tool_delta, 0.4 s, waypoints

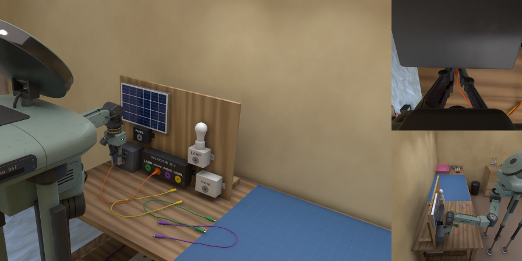R -312 752 1533, 5 100 8, 84 0 -54, 11. Base. Camera 809, 2 36 93, 100 -6 0

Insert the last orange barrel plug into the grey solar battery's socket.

R499500499500500500517 B500500500
